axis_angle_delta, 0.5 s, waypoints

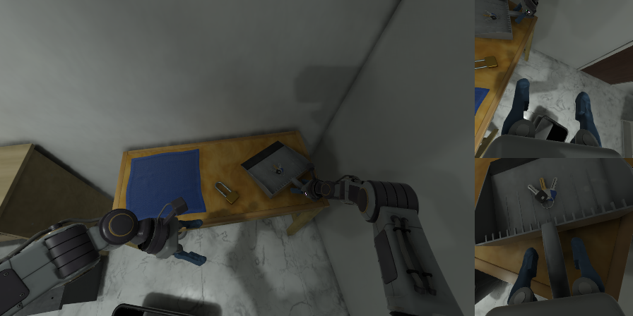R 476 -380 660, 55 19 -82, 32 -95 0, 52. L 336 38 936, -22 -69 -69, -97 10 21, 72. Base. Camera 226 -22 1430, 51 -17 -84, -32 -95 0

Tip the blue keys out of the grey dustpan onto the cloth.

right position: 0.2 0.0 -0.2; rotation: -0.24 -0.67 -0.70 0.3; gripper: 1.2
left position: 0.0 0.0 0.0
base: 0.0 0.0 0.0
